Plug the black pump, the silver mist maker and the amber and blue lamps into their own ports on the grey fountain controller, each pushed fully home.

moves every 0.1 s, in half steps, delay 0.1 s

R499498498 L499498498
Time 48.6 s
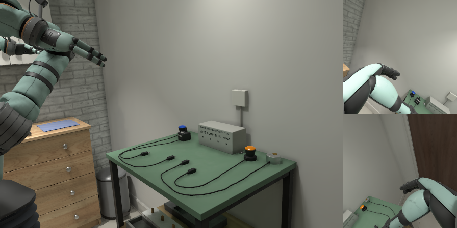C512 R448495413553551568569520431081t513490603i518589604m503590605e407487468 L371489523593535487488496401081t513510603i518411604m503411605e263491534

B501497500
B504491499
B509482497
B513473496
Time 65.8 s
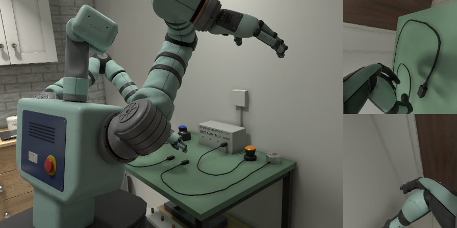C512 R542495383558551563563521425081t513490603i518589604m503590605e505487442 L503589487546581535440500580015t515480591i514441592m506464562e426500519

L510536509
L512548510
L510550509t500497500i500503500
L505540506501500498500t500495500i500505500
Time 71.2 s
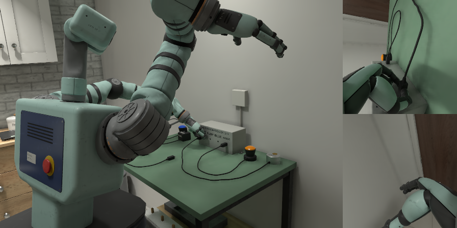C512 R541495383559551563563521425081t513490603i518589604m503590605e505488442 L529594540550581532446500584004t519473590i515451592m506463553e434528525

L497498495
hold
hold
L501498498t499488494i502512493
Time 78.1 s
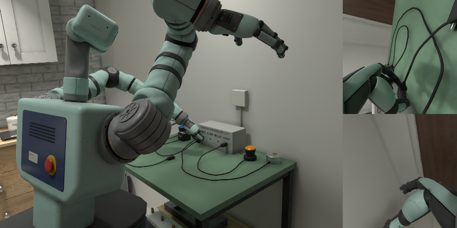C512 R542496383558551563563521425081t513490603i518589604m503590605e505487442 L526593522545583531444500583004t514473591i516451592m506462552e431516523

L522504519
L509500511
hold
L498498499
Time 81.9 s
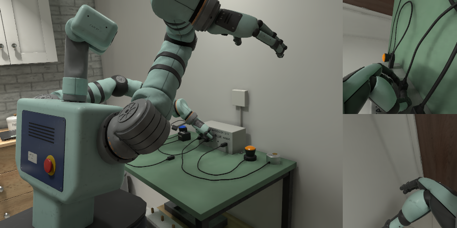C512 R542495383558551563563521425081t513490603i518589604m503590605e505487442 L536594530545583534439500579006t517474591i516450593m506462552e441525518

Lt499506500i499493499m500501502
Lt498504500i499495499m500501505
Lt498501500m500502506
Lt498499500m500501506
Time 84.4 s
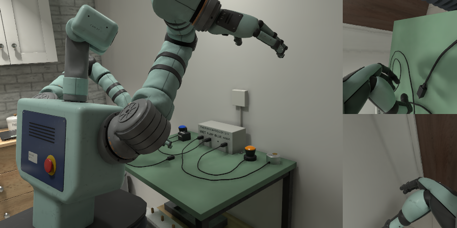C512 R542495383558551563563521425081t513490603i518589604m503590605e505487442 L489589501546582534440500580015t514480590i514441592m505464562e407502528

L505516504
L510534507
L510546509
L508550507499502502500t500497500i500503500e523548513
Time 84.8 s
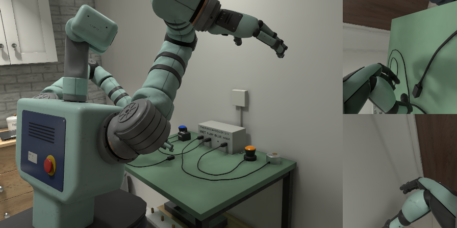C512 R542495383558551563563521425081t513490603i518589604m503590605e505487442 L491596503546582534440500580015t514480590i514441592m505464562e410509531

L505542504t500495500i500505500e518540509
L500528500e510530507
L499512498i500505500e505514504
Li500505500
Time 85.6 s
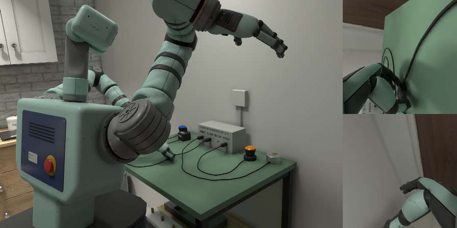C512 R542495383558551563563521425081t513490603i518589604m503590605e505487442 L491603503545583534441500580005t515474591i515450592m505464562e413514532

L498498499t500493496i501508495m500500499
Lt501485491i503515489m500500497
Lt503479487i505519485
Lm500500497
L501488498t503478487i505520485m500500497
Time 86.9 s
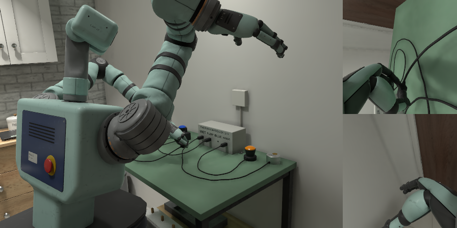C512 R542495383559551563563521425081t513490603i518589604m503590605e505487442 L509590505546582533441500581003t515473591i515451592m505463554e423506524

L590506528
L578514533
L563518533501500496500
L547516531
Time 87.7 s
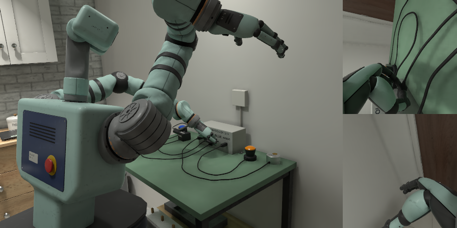C512 R542496383558551563563521425081t513490603i518589604m503590605e505487442 L538594516548582533443500582004t515473591i515451592m505463553e442522516

hold
hold
L503498503499500502500
L508498507
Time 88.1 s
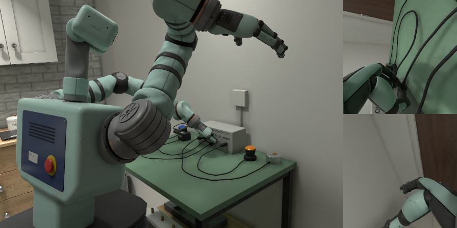C512 R542495383558551563563521425081t513490603i518589604m503590605e505487442 L538594516548581533443500582004t515473591i515451592m505463553e442522516

L508498509
L504496507500500500500
L505496506
L506498508
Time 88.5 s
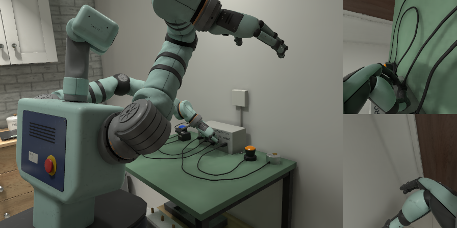C512 R542496383558551563563521425081t513490603i518589604m503590605e505487442 L540594518547582532443500582004t515473591i515451592m505463553e443523515

L507498510
L507498512
L508500515
L510500515
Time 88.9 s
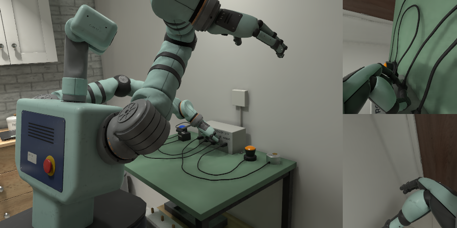C512 R541495383559551563563521425081t513490603i518589604m503590605e505487442 L541594518547582532443500582004t517473590i515451592m505463553e445525514

L512500516
L512500516
L510498515
L511500514
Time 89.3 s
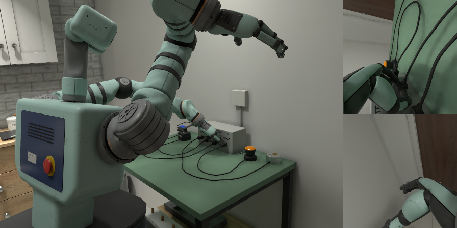C512 R541495383559551563563521425081t513490603i518589604m503590605e505487442 L543594520547582532444500583004t518473590i515451591m505463553e446527513

L511500514
hold
hold
hold
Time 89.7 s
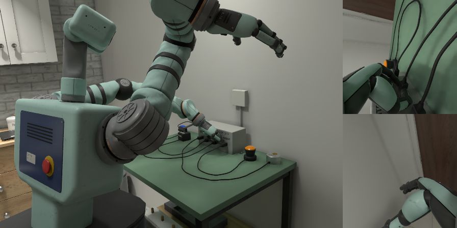C512 R541495383559551563563521425081t513490603i518589604m503590605e505488442 L543594520547582532444500583004t519473590i515451591m505463553e447528513

L504500507
L501500504
L498500501
L497498497
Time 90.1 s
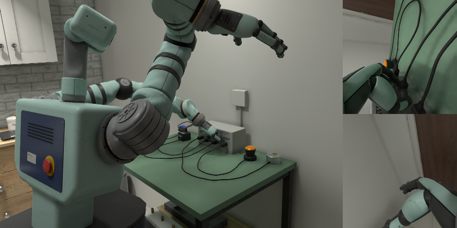C512 R542495383558551563563521425081t513490603i518589604m503590605e505488442 L543594520547582532444500583004t519473590i515451591m505463553e446528513

L497498497
hold
hold
L500498500t499488494i502511494
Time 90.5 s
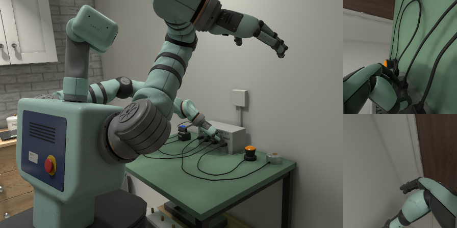C512 R542495383558551563563521425081t513490603i518589604m503590605e505487442 L543594520547582532443500582004t519473591i515451591m505463553e446526513

L504498501t501500500i500501500
Lt500501500i500499500
Lt500502500i500498500
L502500501t499502500i499497500
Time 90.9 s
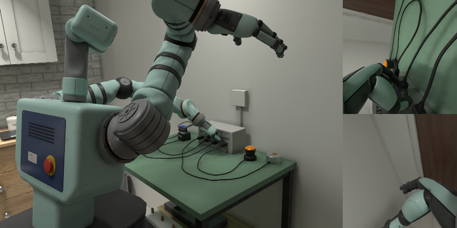C512 R542495383559551563563521425081t513490603i518589604m503590605e505487442 L543594520547582532443500582006t520475591i515451592m505463553e446527513

Lt499503500i499497500
Lt497504500i499495500m500501503
Lt496503500m500500505
Lt497500500m500500505
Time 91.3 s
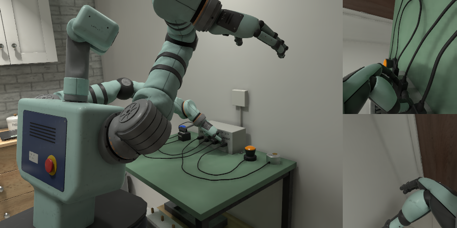C512 R542496383558551563563521425081t513490603i518589604m503590605e505487442 L544595521547582532443500582010t518478591i515447592m505463554e447527513

L494494498t498501500i500496500m500500505
L489482495t498501500m500500504
L482468489i500497500m500500503
L471454479m500500502
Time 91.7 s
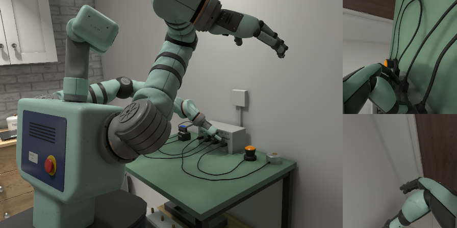C512 R542496383558551563563521425081t513490603i518589604m503590605e505487442 L543592520547582533443500582014t515479591i514442592m505463561e445523514

L461444470
L447440461
L438440455
L438448455
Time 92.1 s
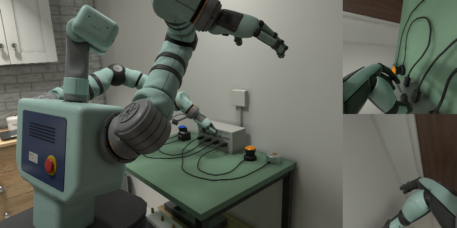C512 R542496383558551563563521425081t513490603i518589604m503590605e505487442 L533581513547582533443500582015t514480591i514441592m505463562e436506515

L445458461
L457468469
L467478476
L481488486
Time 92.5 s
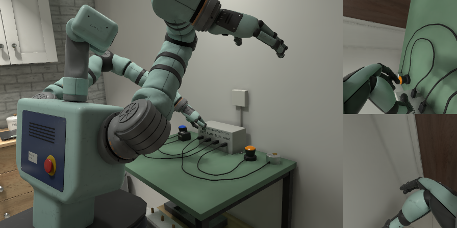C512 R542495383558551563563521425081t513490603i518589604m503590605e505487442 L523573505547582533443500582015t514480591i514441592m505463562e428496514

hold
hold
hold
L498496499
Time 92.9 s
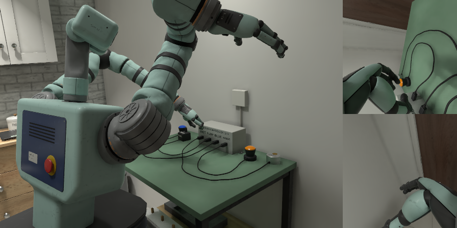C512 R542496383558551563563521425081t513490603i518589604m503590605e505487442 L521572504547582533443500582015t514480591i514441592m505463562e428495514

hold
hold
hold
hold
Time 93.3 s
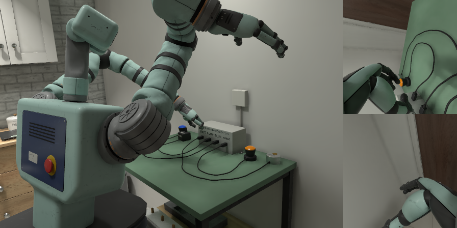C512 R542495383558551563563521425081t513490603i518589604m503590605e505487442 L522572504547582533443500582015t514480591i514441592m505463562e428495514

hold
hold
hold
hold
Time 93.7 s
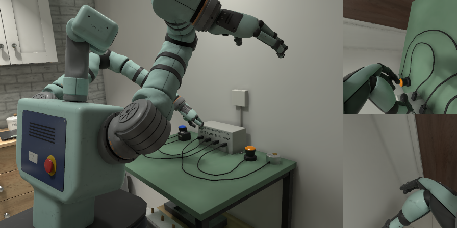C512 R542495383558551563563521425081t513490603i518589604m503590605e505487442 L522572504547582533443500582015t514480591i514441592m505463562e428495514

done
